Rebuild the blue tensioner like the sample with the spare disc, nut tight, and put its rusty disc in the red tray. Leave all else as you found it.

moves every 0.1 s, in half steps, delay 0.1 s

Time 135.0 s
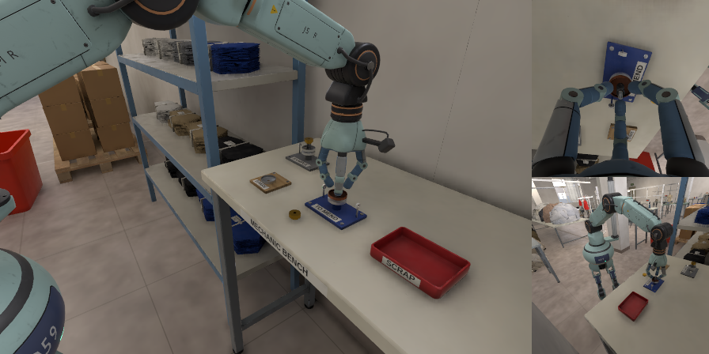C527 R540582392500600500403500475026t500479647i519511647m481510647e467490356

hold
Rt500505500i495497500m505497500
hold
Rt500505500i495497500m505497500
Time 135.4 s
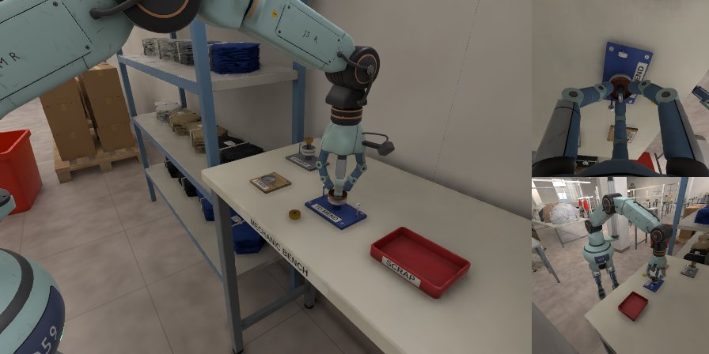C527 R540583392500600500403500475024t500481647i518510647m482510647e467490357

Rt500505500i495497500m506497500
Rt500505500i495497500m505497500
Rt500505500i495497499m506497499
Rt500502499i496498498m504498498
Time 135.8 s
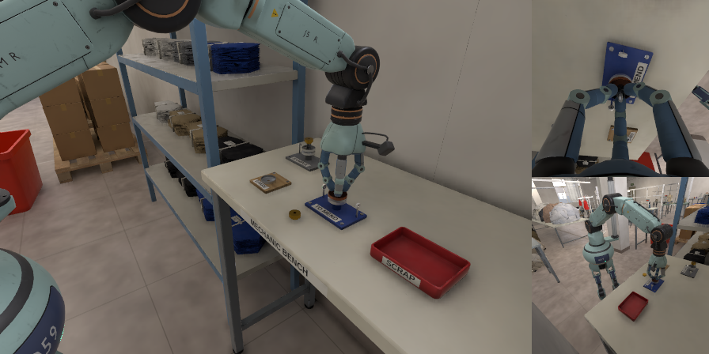C527 R540583392500600500403500475011t500487647i512507647m488507648e467490357

Rt500505497i492496495m508495495
Ri492495495
hold
Ri493496496
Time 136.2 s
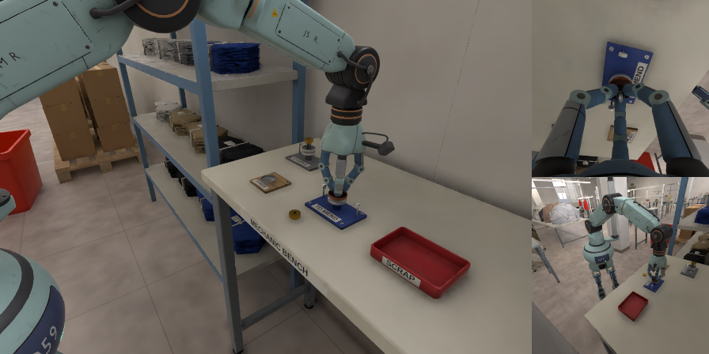C527 R540583392500600500403500475009t500487647i511507647m489506647e467490357

Rt500506497m507497496
hold
R500496500
R500478500
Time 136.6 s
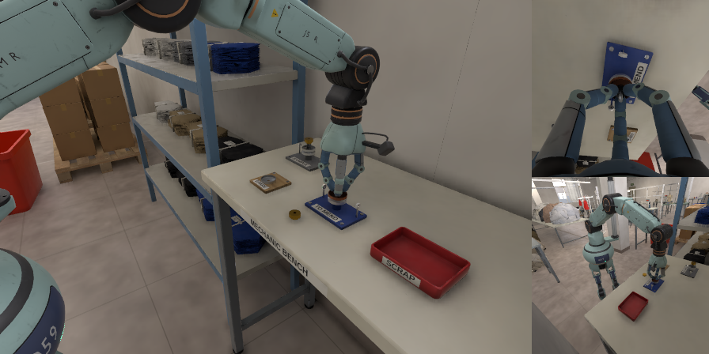C527 R540583392500600500403500475009t500488646i511507647m489506647e467490357

R500456500
R498446500
R498448506
R492460534500494500500
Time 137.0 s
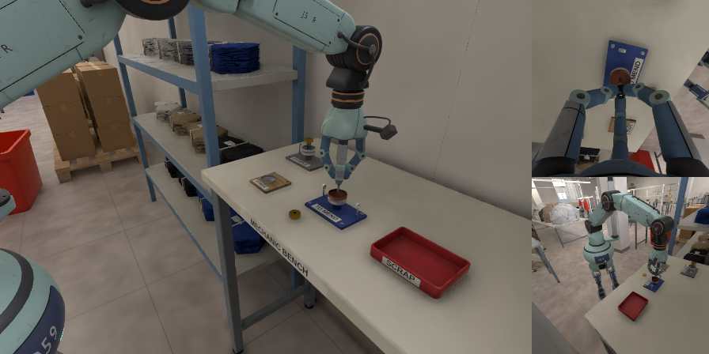C527 R540574392500600500403500475009t500488646i511507647m489506647e465487356

R485476563500486500500
R482498583500486500500
R480518587500488500500
R480534583500490500500i494495496
